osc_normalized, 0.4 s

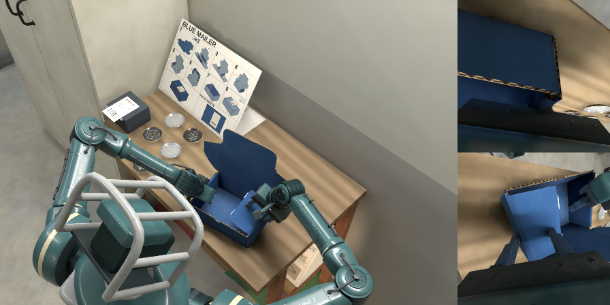R 490 -79 86, 4 46 -89, 8 88 47, 60. L 506 114 23, 48 -3 -87, 7 100 0, 9. Base. Camera -268 -408 1340, 56 32 -76, 49 -87 0

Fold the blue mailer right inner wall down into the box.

[0.000, 0.020, -0.123, -0.352, -0.210, -0.034, 0.10, 0.000, 0.000, 0.000, 0.000, 0.000, 0.000, 0.87, 0.000, 0.000, 0.000]
